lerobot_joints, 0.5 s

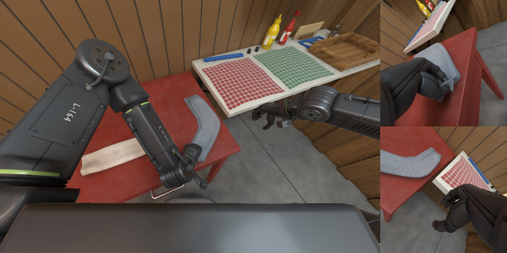R joints 112 81 -126 129 67 -48 31, 424 -275 904, -8 -4 -100, 90 42 -9, 39, tips 12 14 104, 18 65 105, 3 66 106, -10 66 102, -24 68 92. L joints 97 0 -137 135 20 -80 134, 313 -24 815, 9 -4 -99, -91 41 -10, 2, tips 13 -36 101, 18 -50 104, 3 -51 104, -10 -49 102, -23 -51 92. Torso joints 691. Base. Head 0 57. Camera 123 -2 1347, 54 0 -84, 0 -100 0
{"right_j1.pos": 111.9, "right_j2.pos": 80.8, "right_j3.pos": -126.4, "right_j4.pos": 129.2, "right_j5.pos": 66.6, "right_j6.pos": -47.9, "right_j7.pos": 31.0, "right_grip.pos": 49, "right_thumb_x.pos": 12.3, "right_thumb_y.pos": 13.6, "right_thumb_z.pos": 104.3, "right_index_x.pos": 17.7, "right_index_y.pos": 65.3, "right_index_z.pos": 105.5, "right_middle_x.pos": 3.5, "right_middle_y.pos": 65.7, "right_middle_z.pos": 105.7, "right_ring_x.pos": -10.5, "right_ring_y.pos": 65.7, "right_ring_z.pos": 102.3, "right_little_x.pos": -23.6, "right_little_y.pos": 67.6, "right_little_z.pos": 92.1, "left_j1.pos": 96.7, "left_j2.pos": 0.4, "left_j3.pos": -136.6, "left_j4.pos": 135.3, "left_j5.pos": 20.3, "left_j6.pos": -80.1, "left_j7.pos": 133.8, "left_grip.pos": 3, "left_thumb_x.pos": 13.4, "left_thumb_y.pos": -36.0, "left_thumb_z.pos": 101.2, "left_index_x.pos": 17.6, "left_index_y.pos": -50.0, "left_index_z.pos": 104.0, "left_middle_x.pos": 3.1, "left_middle_y.pos": -51.3, "left_middle_z.pos": 104.1, "left_ring_x.pos": -10.4, "left_ring_y.pos": -49.2, "left_ring_z.pos": 102.2, "left_little_x.pos": -23.3, "left_little_y.pos": -50.6, "left_little_z.pos": 91.9, "t1.pos": 690.8, "forward.pos": 0.0, "left.pos": 0.0, "turn_left.pos": 0.0, "pan.pos": 0.1, "tilt.pos": 57.2}

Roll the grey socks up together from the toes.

{"right_j1.pos": 111.9, "right_j2.pos": 80.8, "right_j3.pos": -126.4, "right_j4.pos": 129.2, "right_j5.pos": 66.6, "right_j6.pos": -47.9, "right_j7.pos": 30.9, "right_grip.pos": 49, "right_thumb_x.pos": 12.4, "right_thumb_y.pos": 13.3, "right_thumb_z.pos": 104.3, "right_index_x.pos": 17.7, "right_index_y.pos": 65.5, "right_index_z.pos": 105.5, "right_middle_x.pos": 3.5, "right_middle_y.pos": 65.8, "right_middle_z.pos": 105.7, "right_ring_x.pos": -10.5, "right_ring_y.pos": 65.9, "right_ring_z.pos": 102.3, "right_little_x.pos": -23.5, "right_little_y.pos": 67.8, "right_little_z.pos": 92.1, "left_j1.pos": 106.4, "left_j2.pos": 6.3, "left_j3.pos": -125.6, "left_j4.pos": 126.7, "left_j5.pos": 50.2, "left_j6.pos": -59.7, "left_j7.pos": 111.4, "left_grip.pos": 0, "left_thumb_x.pos": 14.4, "left_thumb_y.pos": -41.0, "left_thumb_z.pos": 100.2, "left_index_x.pos": 16.9, "left_index_y.pos": -43.7, "left_index_z.pos": 103.3, "left_middle_x.pos": 3.0, "left_middle_y.pos": -47.3, "left_middle_z.pos": 103.2, "left_ring_x.pos": -10.4, "left_ring_y.pos": -47.2, "left_ring_z.pos": 102.2, "left_little_x.pos": -23.4, "left_little_y.pos": -47.3, "left_little_z.pos": 91.9, "t1.pos": 691.0, "forward.pos": 0.0, "left.pos": 0.0, "turn_left.pos": 0.0, "pan.pos": 0.2, "tilt.pos": 57.3}
